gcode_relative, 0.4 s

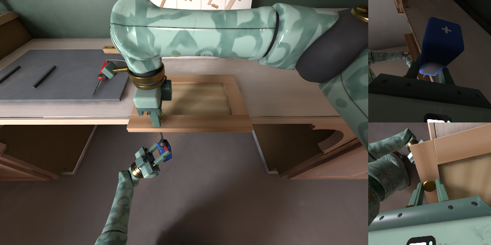R 516 74 804, 0 1 -100, 100 0 0, 31. L 516 75 625, 42 -73 54, 87 50 0, 42. Base. Head 0 53. Camera 273 0 1101, 60 0 -80, 0 -100 0

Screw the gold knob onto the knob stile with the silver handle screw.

T1 G91 G1 X0.0 Y0.0 Z0.0 A0.0 B0.0 C0.0 S0.0
T2 G91 G1 X0.8 Y-0.6 Z1.0 A0.0 B0.0 C0.0 S31.3
